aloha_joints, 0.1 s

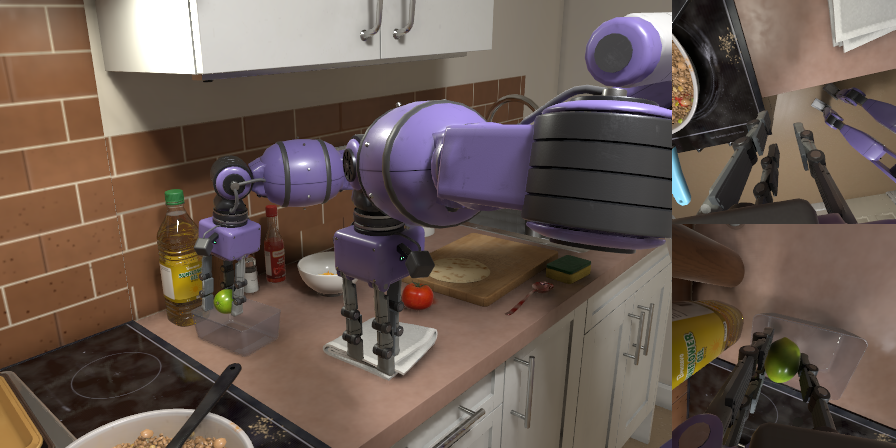R joints 95 45 -57 43 -108 85 -35, 784 -265 77, 13 -6 -99, -78 61 -14, 41. L joints 117 65 -87 113 -78 80 -153, 509 85 165, 0 0 -100, -71 -71 0, 30. Torso joints 477. Camera 551 791 562, 2 -95 -30, -100 -1 -4
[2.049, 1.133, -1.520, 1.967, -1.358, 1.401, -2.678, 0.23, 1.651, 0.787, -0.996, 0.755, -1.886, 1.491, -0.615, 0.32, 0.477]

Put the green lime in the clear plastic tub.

[2.048, 1.134, -1.520, 1.967, -1.358, 1.401, -2.678, 0.23, 1.623, 0.768, -1.003, 0.734, -1.892, 1.448, -0.621, 0.29, 0.477]
